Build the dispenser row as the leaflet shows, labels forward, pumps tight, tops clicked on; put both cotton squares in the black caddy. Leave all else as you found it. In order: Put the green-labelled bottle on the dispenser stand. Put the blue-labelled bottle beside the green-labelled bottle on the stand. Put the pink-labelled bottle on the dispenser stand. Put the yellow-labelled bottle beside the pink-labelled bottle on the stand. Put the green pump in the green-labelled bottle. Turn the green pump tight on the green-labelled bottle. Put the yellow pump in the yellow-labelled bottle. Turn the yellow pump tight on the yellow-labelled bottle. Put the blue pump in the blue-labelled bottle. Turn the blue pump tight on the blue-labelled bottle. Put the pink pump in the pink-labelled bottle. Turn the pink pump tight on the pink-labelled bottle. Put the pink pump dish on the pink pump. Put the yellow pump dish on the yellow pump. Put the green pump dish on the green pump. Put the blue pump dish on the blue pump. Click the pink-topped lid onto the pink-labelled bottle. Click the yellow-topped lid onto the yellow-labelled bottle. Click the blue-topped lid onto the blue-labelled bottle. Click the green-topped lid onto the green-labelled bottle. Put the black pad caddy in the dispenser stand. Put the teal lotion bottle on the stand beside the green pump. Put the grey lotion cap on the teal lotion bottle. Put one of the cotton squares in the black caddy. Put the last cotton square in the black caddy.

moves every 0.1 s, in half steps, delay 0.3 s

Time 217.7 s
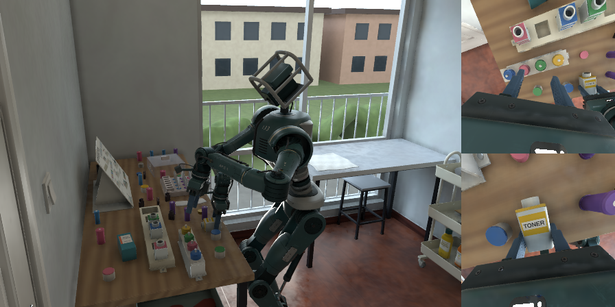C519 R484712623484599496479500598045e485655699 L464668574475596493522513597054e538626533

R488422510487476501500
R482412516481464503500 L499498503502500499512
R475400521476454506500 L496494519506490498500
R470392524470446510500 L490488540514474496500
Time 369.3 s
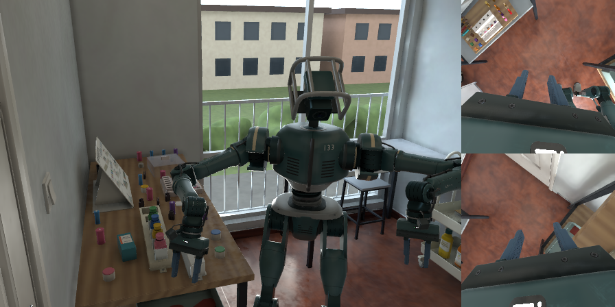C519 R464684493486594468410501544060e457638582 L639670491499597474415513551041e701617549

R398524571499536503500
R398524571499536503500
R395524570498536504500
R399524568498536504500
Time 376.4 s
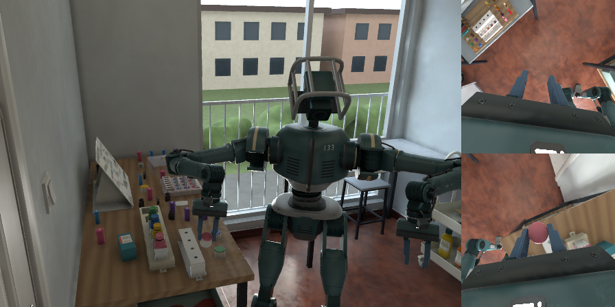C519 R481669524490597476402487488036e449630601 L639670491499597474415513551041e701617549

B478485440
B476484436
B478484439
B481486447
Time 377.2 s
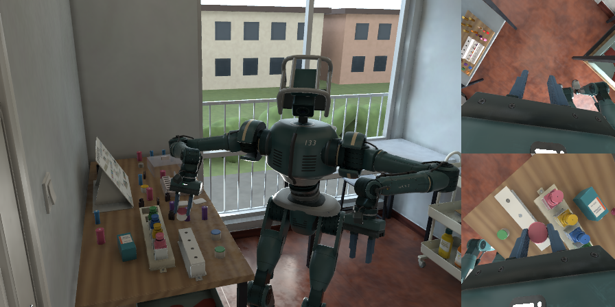C519 R454670572484597479402487515036e444630655 L596669497492597475432513573041e672617536

B493489468
B488483451
B484479440
B483478436
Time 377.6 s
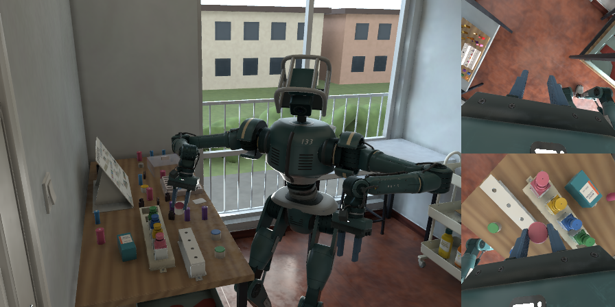C519 R451669582482597481403486520036e445630665 L589670499491597476437513576041e666617535

B484478437
B486481444
B489485457
B493491473
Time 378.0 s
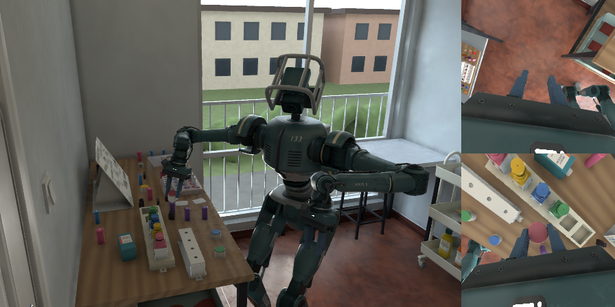C519 R441670609480597483407487534036e448630697 L565670508487597477448513585041e644617531

hold
hold
hold
hold
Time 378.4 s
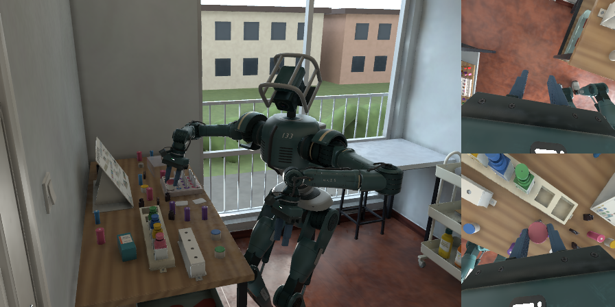C519 R434670639478597486413487548036e454630721 L542670520484597479462513591041e626617530

hold
hold
hold
R501502480499498498500
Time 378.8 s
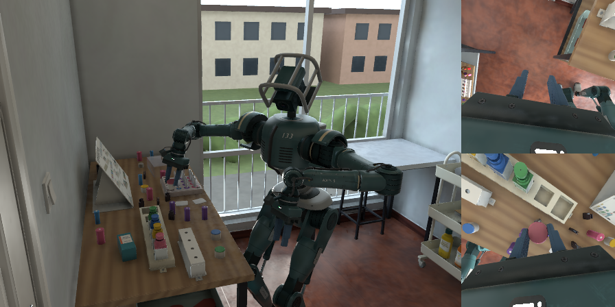C519 R435670640478597487414487548036e454630721 L542670520484597479462513592041e626617530

R502502458496494498500
R504504428494492499500
R503506405492490498500
R505506387489486498500
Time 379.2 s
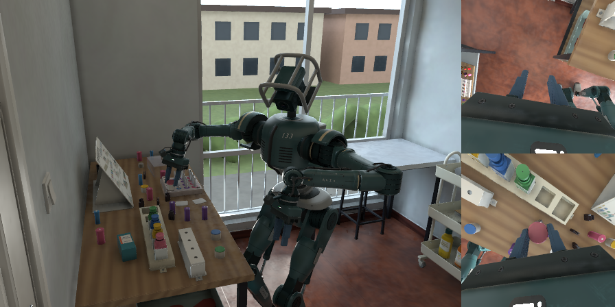C519 R435670637479597486413488548036e454631720 L541670520484596479462513592041e626617530

R505506380487486499500
R505506375487486499500
R505506375487486499500
R504506378487486499500
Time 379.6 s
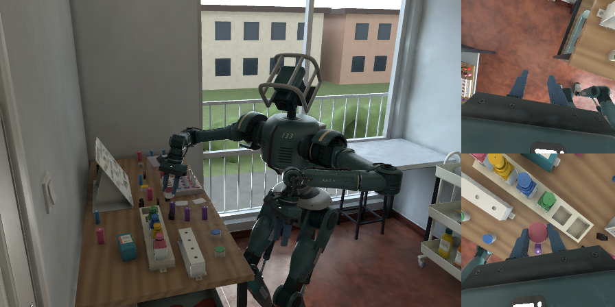C519 R436671616482596478409492540036e449635704 L541670520484597479462513592041e626617530

R506508384487486499500
R506506384487486499500
R504504385488488500500
R502504408488490500500
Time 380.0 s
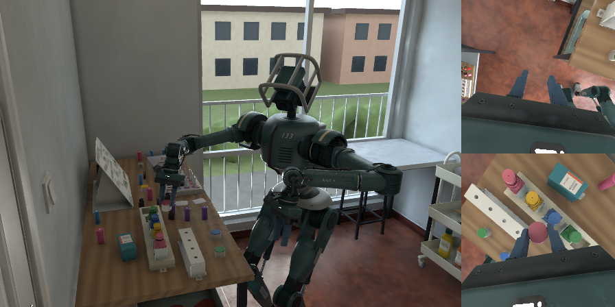C519 R437673590487594468405497531036e449638682 L541670520484597479462513592041e626617530

R502506437491492501500
R500504467
R498504489
hold
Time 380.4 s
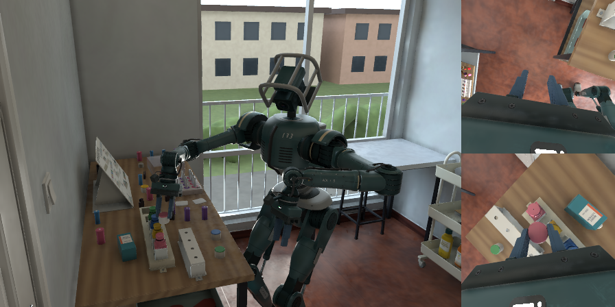C519 R438674568491591460403500523036e453638664 L541670520484597479462513592041e626617530

R499504503
hold
hold
hold
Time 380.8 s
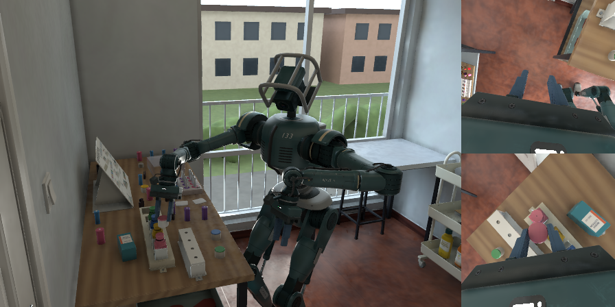C519 R438675565491591459402500522036e454639660 L541670520484597479462513592041e626617530

hold
hold
R499500498
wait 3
R498500494
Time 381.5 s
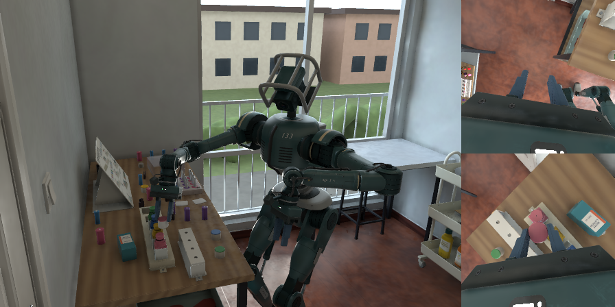C519 R438675565491591459402500522036e454639661 L541670520484597479462513592041e626617530

R497500488
R496502479
R496504472
R494504468
R493504471
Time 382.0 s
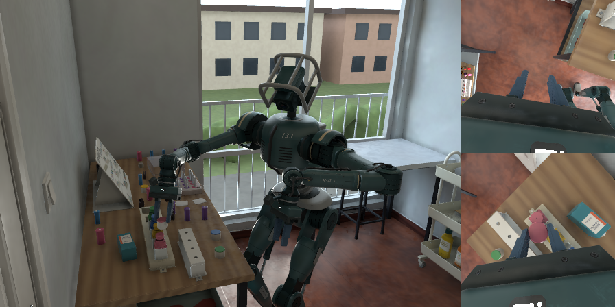C519 R438675563491591459402500522036e455638659 L541670520484597479462513592041e626617530

R496506479
R496510486
R498516494
R501520497
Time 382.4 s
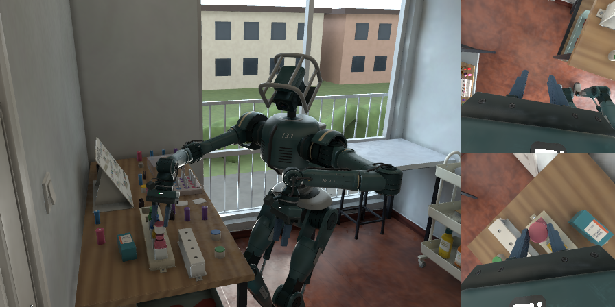C519 R436676557491591459402500522036e458637652 L541670520484597479462513592041e626617530

R500524500
R500524500
R500522500
R500516500500502500500
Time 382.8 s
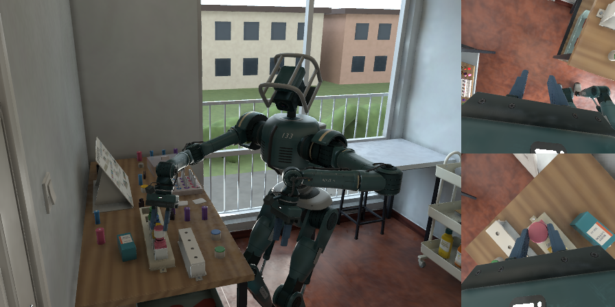C519 R436679556491591459402500522037e459638651 L541670520484597479462513592041e626617530

R500512500500516500500
R500510500500528500500
R500510500500534500500
R499508498500536500500
